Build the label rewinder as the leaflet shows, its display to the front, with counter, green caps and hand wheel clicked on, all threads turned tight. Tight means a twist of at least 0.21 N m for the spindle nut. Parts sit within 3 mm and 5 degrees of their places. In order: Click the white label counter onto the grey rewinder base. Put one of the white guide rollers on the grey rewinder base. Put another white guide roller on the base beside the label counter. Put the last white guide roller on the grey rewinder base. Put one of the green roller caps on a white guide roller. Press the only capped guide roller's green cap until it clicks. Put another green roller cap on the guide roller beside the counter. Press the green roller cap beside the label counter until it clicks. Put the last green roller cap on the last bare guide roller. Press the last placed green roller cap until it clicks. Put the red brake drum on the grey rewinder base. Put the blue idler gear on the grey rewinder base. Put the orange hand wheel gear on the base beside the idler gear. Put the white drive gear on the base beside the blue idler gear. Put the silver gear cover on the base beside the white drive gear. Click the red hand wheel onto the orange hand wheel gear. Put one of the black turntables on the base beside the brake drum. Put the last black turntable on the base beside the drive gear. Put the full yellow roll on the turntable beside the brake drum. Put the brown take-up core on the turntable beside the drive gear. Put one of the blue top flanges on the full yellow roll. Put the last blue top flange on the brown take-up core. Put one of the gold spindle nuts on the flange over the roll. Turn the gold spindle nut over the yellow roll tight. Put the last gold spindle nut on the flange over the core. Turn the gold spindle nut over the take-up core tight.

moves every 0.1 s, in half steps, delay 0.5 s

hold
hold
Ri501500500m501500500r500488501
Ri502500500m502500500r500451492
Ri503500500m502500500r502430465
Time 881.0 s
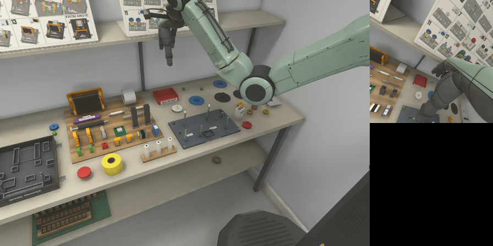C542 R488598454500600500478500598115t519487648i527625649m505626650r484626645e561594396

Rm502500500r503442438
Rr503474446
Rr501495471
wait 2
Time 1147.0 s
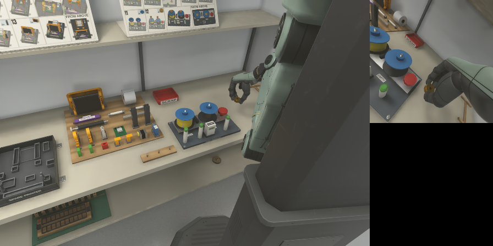C542 R568658469501600500437500578021t520533648i531572650m508573650r486552567e568642377

R402484463498468503500
R402490463498470503500
R404494464499470502500
R410498465499470502500
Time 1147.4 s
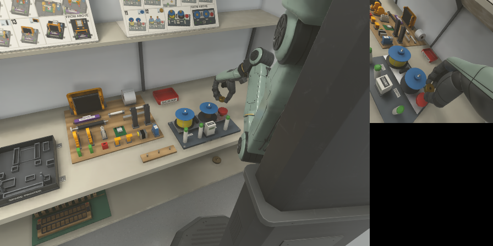C542 R547653462501600501421501561021t520533648i531572650m508573650r486552567e564642376

R418500468501474503500
R433506474501480503500
R453512480499486502500
R473514489499490502500
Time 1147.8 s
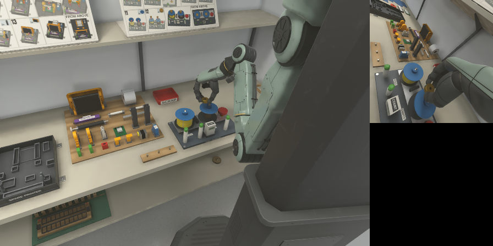C542 R528651455501600500410501544021t520533648i531572650m508573650r486552567e562642376

R491514496
R498510499
R500502500499500502500
hold
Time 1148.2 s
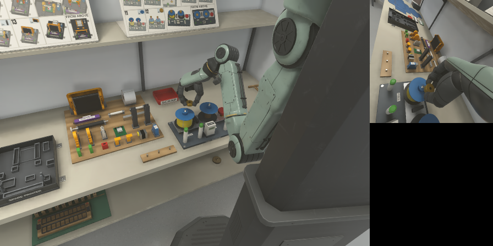C542 R511652448501600500403501526021t520533648i531572650m508573650r486552567e558642376

hold
R500500500
hold
hold
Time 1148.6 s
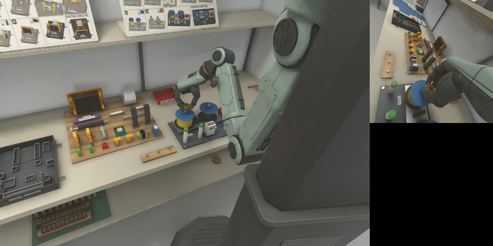C542 R510654448500600500403500524021t520533648i531572650m508573650r486552567e558642375

R497504498
R496510499
R497512501
R498510499
R500508500
R500508500
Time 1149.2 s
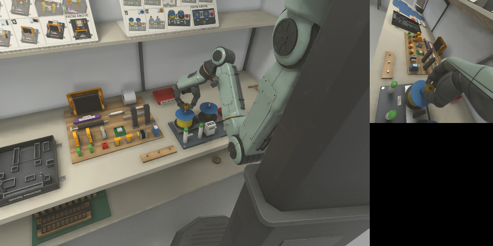C542 R510654448500600500403500524021t520533648i531572650m508573650r486552567e558642375

hold
Rt503527491
hold
hold
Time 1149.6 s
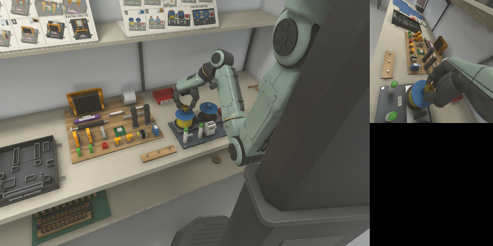C542 R509656448500600500403500524021t520533648i531572650m508573650r486552567e558642374

R500502500500516500500
R500502500500534500500
R500502500500540500500
R500502500500540500500
R500502500500538500500
R500502500500538500500
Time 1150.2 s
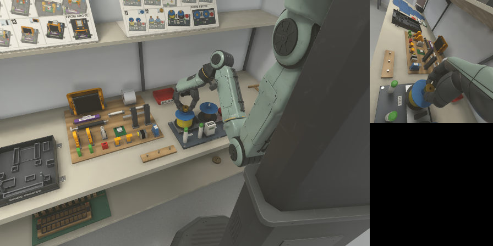C542 R509657448500600500403500526021t520533648i531572650m508573650r486552567e558643372

R500502500500540500500
R500502500500538500500
R500500500500522500500
hold
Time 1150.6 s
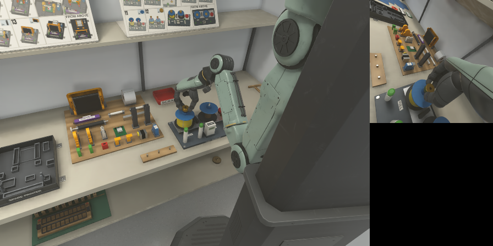C542 R509657448499600500415500552021t519533648i531572650m508573650r486552567e560643365

hold
R500502500t503521494i498490497m500490496
Rt501507499i499497499m500497499
Rt500499500i500501500m500501500
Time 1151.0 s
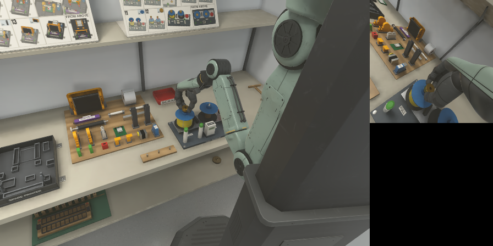C542 R509657448499600500432499574021t519533648i531572650m508573650r486552567e561644360

hold
Ri500501500
Rt500500499i500501500m500501500
Rt500498500i500503500m500503500
Rt500494500i500509500m500509500r500499503
Rt501492501i499512500m500513500r501497507
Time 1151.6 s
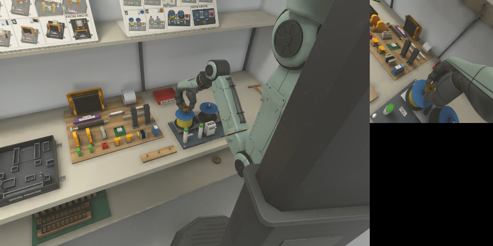C542 R509657448499600500433499574025t519531648i532574650m508575650r486552567e561644360

Rt501495500i499509500m500508500r501497508
Rt500499500r500498508
Rt500502500
Rr500500503
Rt500502500r500500502
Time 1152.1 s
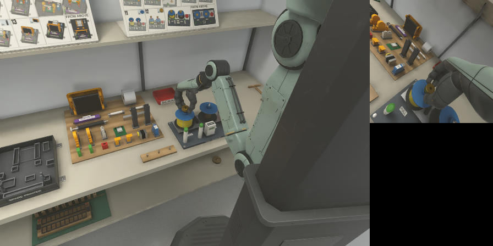C542 R509657448499600500433500574039t519525648i532582650m508584650r486550570e561644360

hold
hold
R498500503
R490502508
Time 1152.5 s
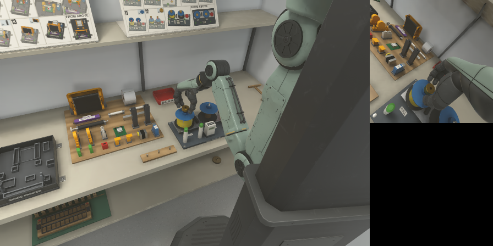C542 R509657448499600500433500574042t520526649i531586650m508587650r486548579e561644360

R471504504500498500500
R456502501500496500500
R457500514500494500500
R465500530500494500500t501507500
R489500541500494500500t498509499
R511500544502494501500t495510499
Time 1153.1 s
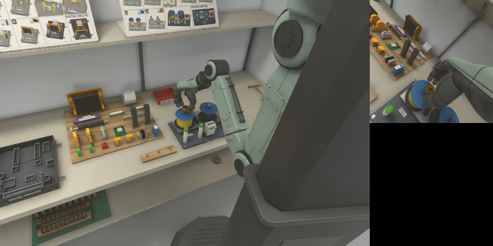C542 R508658449499600500433500574043t519524649i531586650m508587650r486548580e560644362

R532500531502494501500t490507499
R547502510500492500500t488499500
R546504485500492500500t490492501
R532504464500494500500t495487502
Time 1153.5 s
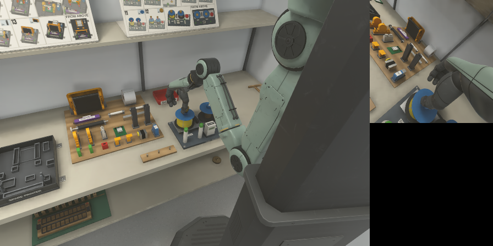C542 R500658452500600499430500571046t525522649i531586650m508587650r486548580e557643368

R505502453500494500500t499487502
R480502458500494500500t503489501
R462502474500494500500t507494501
R456500494500494500500t510500501
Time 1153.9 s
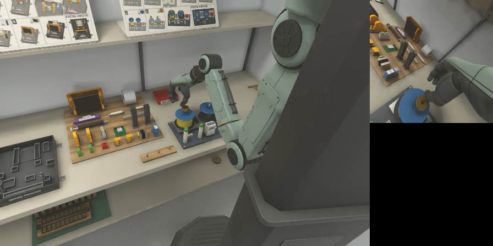C542 R504657457500600500427500569029t519539647i531586650m508587650r486548580e557643371

R462500517500494500500t509507500
R475500536500494500500t506512499
R498500542500494500500t500515499
R520500538502492501500t495513499
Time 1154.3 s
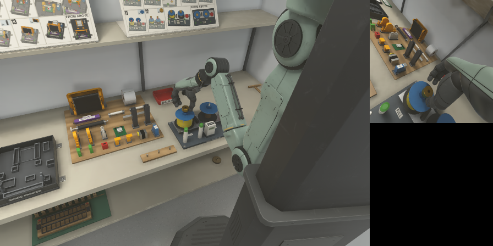C542 R506658449500600500424500565049t511519648i531586650m508587650r486548580e559643364

R539500524502492501500t491509499
R549502502500492500500t488499500
R541504475500494500500t489490501
R520506456500494500500t492484503
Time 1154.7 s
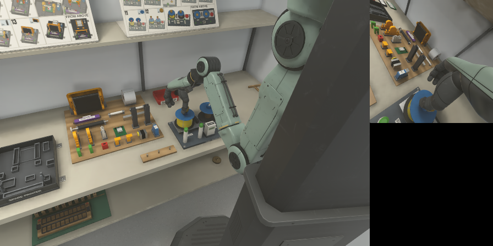C542 R499658452500600499421501561049t529519649i531586650m508587650r486548580e556643371

R495506451498492499500t498481504
R472504457498492499500t506486503
R457502481500494500500t510494502
R455502506500494500500t511502501
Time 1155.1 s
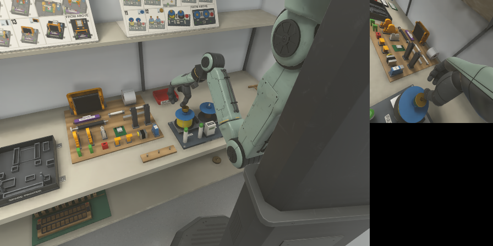C542 R506657456500600500418500558026t519542645i531586650m508587650r486548580e558643370

R468500526500494500500t508509500
R486500541502494501500t503514499
R510500543502494501500t496516498
R530500535502494501500t492514498
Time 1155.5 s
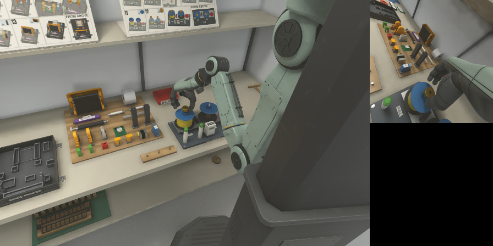C542 R504658447500600500415500553052t512516649i531586650m508587650r486548580e559643366

R542500516502492501500t486510499
R548502494500492500500t483498501
R536506472500492500500t483487503
R517508454498492499500t487478505
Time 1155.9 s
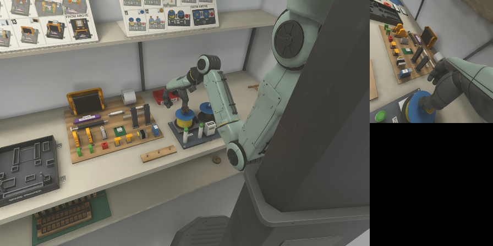C542 R499659452501600500413501550050t534518649i531586650m508587650r486548580e556642373

R490508450498492499500t495473506
R466508460498492499500t503475504
R454504486500494500500t512489502
R457500514500494500500t516501502
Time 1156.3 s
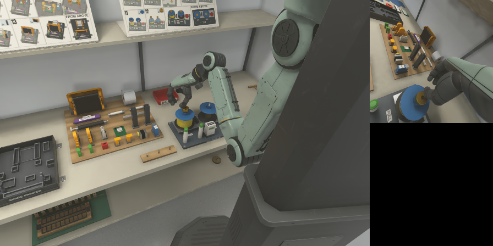C542 R506658454500600501412499547020t520548643i531586650m508587650r486548580e558643372

R473500533499494502500t517512502
R492502543501494503500t511523501
R513502538502492501500t502531500
R527500528502492501500t493537499
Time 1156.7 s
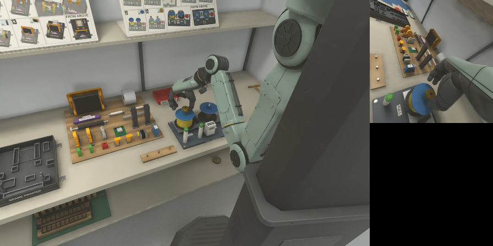C542 R503659447501600500409501542057t504511648i531586650m508587650r486548580e558643369

R532502510502492501500t488539498
R527502489501492503500t487539496
R507502471501492503500t492536494
R487500462502492501500t495529493
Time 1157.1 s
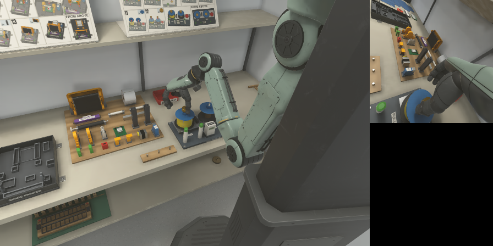C542 R500659451501600499408501539070t531498648i531586650m508587650r486548580e556642374

R466500468
R451498484500494500500t505525494
R448500508502492501500t505528494
R460500534502492501500
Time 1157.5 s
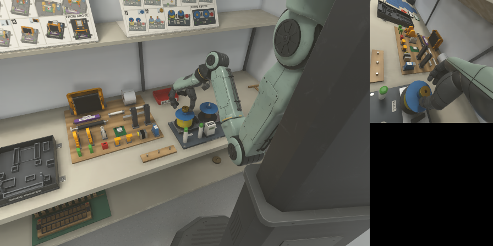C542 R507659451500600499406501534045t521523649i531586650m508587650r486548580e558643372

R489500541499494502500t499494502
R513498538499496502500t500480505
R532498524500496500500t500479505
R539500507t500486503
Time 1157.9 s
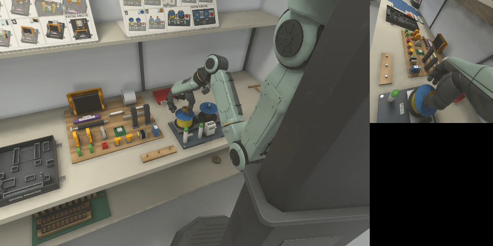C542 R501659445501600500404501529029t521539646i531586650m508587650r486548580e557643372

R538504483t501484503
R530504463t503484503
R510502453t507488502
R484500455t508495501
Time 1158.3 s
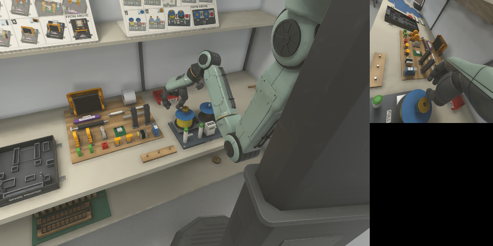C542 R500659453500600500403500525029t520539646i531586650m508587650r486548580e555641379

R463500473t506500500
R457502495500500500500t503503499
R465500520t501505499
R478498536t497507499
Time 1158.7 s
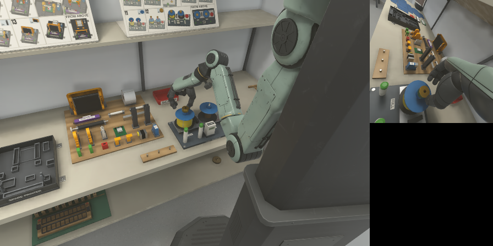C542 R507659450500600500403500524046t515522649i531586650m508587650r486548580e558642374

R502500540t494506499
R522500542t491507500
R540500527t488499501
R553504504t485491502
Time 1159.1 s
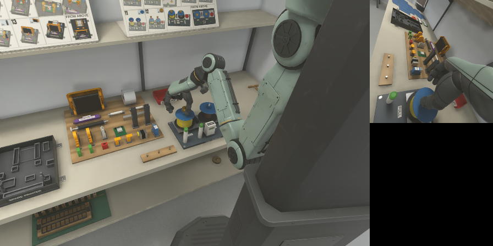C542 R499659446501600500403501524049t525519649i531586650m508587650r486548580e556642374

R550506476t488484502
R542506456t495480503
R527500463t503485502
R514496483t505495501
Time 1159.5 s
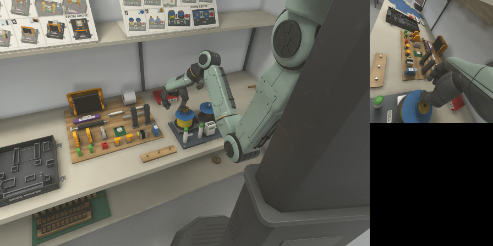C542 R499658453500600500403500525030t528538647i531586650m508587650r486548580e555641379

Rt506503500
R503500502t505505500
hold
hold
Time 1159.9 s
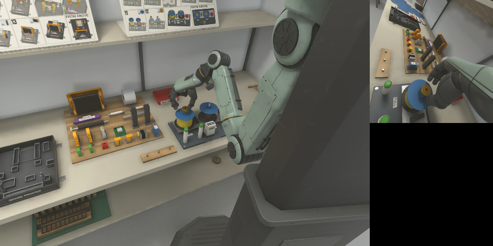C542 R509659448500600500403500524044t512524649i531586650m508587650r486548580e558643372

hold
hold
Rt500504500i500497500m500496500
Rt500506500i500495500m500495500
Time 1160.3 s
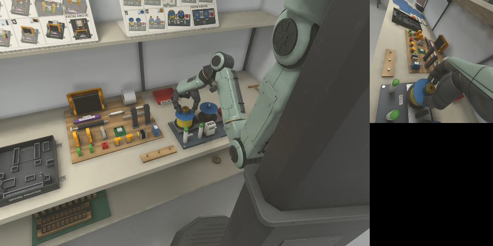C542 R510658447500600500403500524043t519524649i531586650m508587650r486548580e559643372

Rt500506500m500495500
Rt500506500i500495500m500495500
Rt500505500i500495500m500495500
Rt500505500i500495500m500495500
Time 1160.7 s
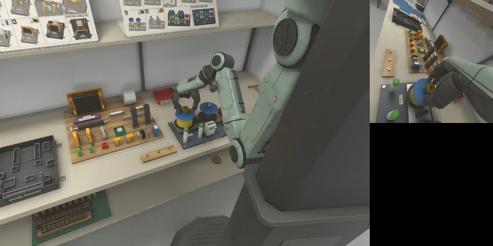C542 R510658447500600500403500524042t519525649i531586650m508587650r486548580e559643372

Rt500500499i500495500m500498500
Rt500507498i499497499m500496498
Rt502521493i498491497m500490495r500501497
Rt504533488i498486495m499484493r500500496
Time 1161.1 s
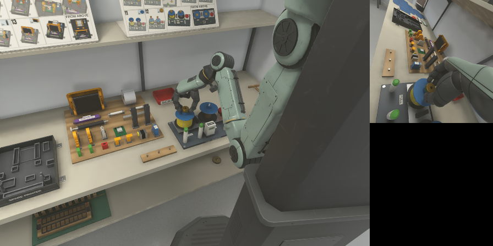C542 R510658447500600500403500524028t519533649i531580650m508580650r486548580e559643372

Rt503527491i499489496m500488495
Rt503527491i498488496m500487495r500500497
Rt503530489i498486496m500486494r500500497
Rr500500497
Rr500501497
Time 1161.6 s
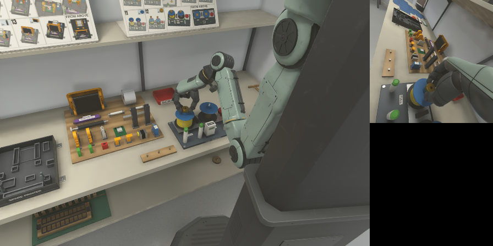C542 R510659447500600500403500524022t519536648i530576650m508577649r486549578e559643372

R500498500500508500500r500501497
R500498500500520500500
R500498500500528500500t504530489i497487495r500501497
R500498500500532500500t505534486i496486494m499484493
